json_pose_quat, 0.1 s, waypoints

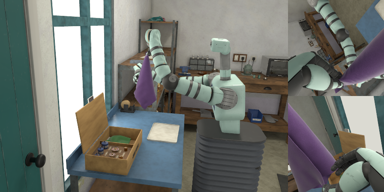R 581 -90 353, -68 61 -41, 67 75 0, 30, tips 13 19 105, 18 61 106, 3 61 105. L 536 -4 560, 68 -52 -52, 69 69 21, 0, tips 10 -38 104, 19 -39 105, 1 -41 107. Base. Camera 290 1589 758, 16 -95 -28, -98 -17 3
{"right": {"position": [0.581, -0.090, 0.353], "rotation": [0.509, -0.299, -0.784, -0.194], "gripper": 0.030, "thumb": [0.013, 0.019, 0.105], "index": [0.018, 0.061, 0.106], "middle": [0.003, 0.061, 0.105]}, "left": {"position": [0.536, -0.004, 0.560], "rotation": [0.482, 0.380, 0.783, -0.099], "gripper": 0.000, "thumb": [0.010, -0.038, 0.104], "index": [0.019, -0.039, 0.105], "middle": [0.001, -0.041, 0.107]}, "base": [0.000, 0.000, 0.000]}

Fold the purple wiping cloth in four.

{"right": {"position": [0.576, -0.077, 0.349], "rotation": [0.508, -0.299, -0.783, -0.198], "gripper": 0.031, "thumb": [0.013, 0.017, 0.105]}, "left": {"position": [0.537, -0.004, 0.560], "thumb": [0.015, -0.059, 0.095], "index": [0.015, -0.025, 0.098], "middle": [0.004, -0.030, 0.101]}, "base": [0.000, -0.001, -0.001]}
